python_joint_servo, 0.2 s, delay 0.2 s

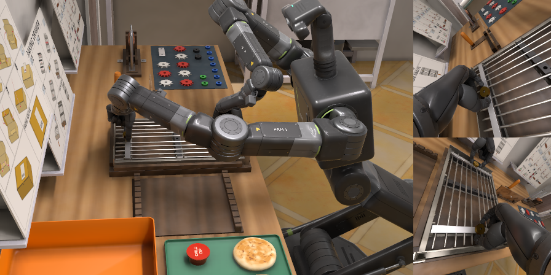R joints 141 6 -98 125 94 -96 140, 370 2 883, 0 0 -100, 90 -43 0, 20, tips 15 23 124, 15 71 125, 6 43 74, -10 40 64, -21 39 59. L joints 108 8 -75 40 109 -79 -50, 670 4 885, 0 0 -100, -13 99 0, 20, tips 16 -22 124, 15 -72 126, 6 -43 74, -10 -40 66, -21 -39 60. Torso joints 130. Base. Camera 639 1454 1803, -12 -83 -54, -99 11 5
right.servo_j([2.453, 0.106, -1.713, 2.178, 1.643, -1.674, 2.439])
right.gripper.move(0.020)
right.move_thumb(0.015, 0.023, 0.124)
right.move_index(0.015, 0.071, 0.125)
right.move_middle(0.006, 0.043, 0.074)
right.move_ring(-0.010, 0.040, 0.064)
right.move_little(-0.021, 0.039, 0.059)
left.servo_j([1.886, 0.136, -1.313, 0.704, 1.900, -1.372, -0.880])
left.gripper.move(0.020)
left.move_thumb(0.016, -0.022, 0.124)
left.move_index(0.015, -0.072, 0.126)
left.move_middle(0.006, -0.043, 0.074)
left.move_ring(-0.010, -0.040, 0.066)
left.move_little(-0.021, -0.039, 0.060)
torso.move(0.130)
base.move(0.000, 0.000, 0.000)

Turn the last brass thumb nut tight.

right.servo_j([2.380, 0.324, -1.673, 2.346, 1.382, -1.452, 1.905])
right.move_middle(0.006, 0.044, 0.074)
right.move_ring(-0.010, 0.040, 0.066)
left.servo_j([1.953, 0.310, -1.509, 1.153, 1.631, -1.066, 0.017])
left.gripper.move(0.021)
left.move_thumb(0.015, -0.022, 0.124)
left.move_little(-0.021, -0.039, 0.059)
